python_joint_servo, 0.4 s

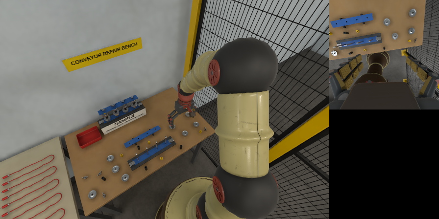R joints 10 8 26 109 -1 38 -18, 498 -86 320, -1 -1 -100, 14 -99 1, 132. Torso joints 407. Base. Camera 49 167 1073, 59 -19 -79, -30 -95 0
arm.servo_j([0.177, 0.135, 0.456, 1.898, -0.016, 0.657, -0.306])
arm.gripper.move(0.132)
torso.move(0.407)
base.move(0.000, 0.000, 0.000)

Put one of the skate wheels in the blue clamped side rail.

arm.servo_j([-0.017, 0.186, 0.443, 1.829, 0.001, 0.688, -0.178])
